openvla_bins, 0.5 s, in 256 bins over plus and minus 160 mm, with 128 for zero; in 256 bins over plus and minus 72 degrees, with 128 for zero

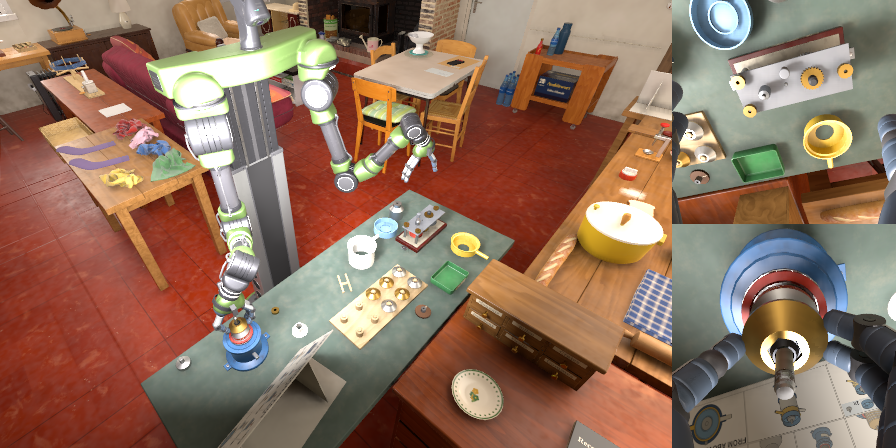R -308 313 1093, 3 74 67, 80 -42 44, 51, tips 0 -34 145, 12 34 146, -12 34 146. L 349 -211 1449, 3 75 66, 91 -29 29, 126, tips 0 75 145, 12 -74 147, -12 -74 147. Base. Camera 1875, -3 -75 -66

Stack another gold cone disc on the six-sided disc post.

128 139 137 128 128 128 74 128 128 128 128 128 128 128 128 128 128 128 128 128 128 128 255 128 128 128 128 128 128 128 128 128 128 128 128
